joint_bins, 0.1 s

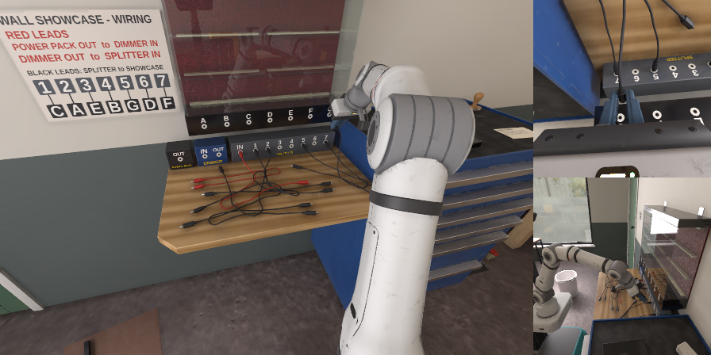R joints 20 26 73 21 50 -36, 737 -181 149, 59 7 -80, -12 99 1, 12. Torso joints 283. Base. Camera 10 140 480, 80 -9 -59, -11 -99 0

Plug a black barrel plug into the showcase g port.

128 132 120 127 132 130 0 128 128 128 128
